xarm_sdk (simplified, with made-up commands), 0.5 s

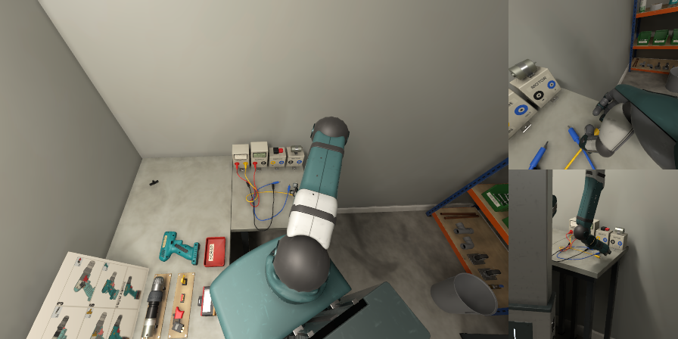R 397 -312 40, 77 3 -64, -18 -95 -26, 12, tips 18 28 107, 17 66 108, 6 43 74. Base. Camera 6 138 950, 53 -28 -80, -47 -88 0
arm.set_servo_cartesian([396.8, -311.7, 39.7, -158.0, -46.2, -27.0])
arm.set_gripper_position(108)
arm.move_thumb(17.6, 27.7, 106.9)
arm.move_index(17.4, 66.4, 108.0)
arm.move_middle(6.2, 43.4, 74.3)
base.move(0.0, 0.0, 0.0)

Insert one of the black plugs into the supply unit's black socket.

arm.set_servo_cartesian([421.8, -304.3, 35.0, -157.9, -46.2, -24.1])
arm.set_gripper_position(109)
arm.move_thumb(17.6, 27.0, 107.5)
arm.move_index(17.8, 66.8, 107.7)
arm.move_middle(6.1, 43.4, 74.7)
base.move(0.2, 0.0, 0.0)
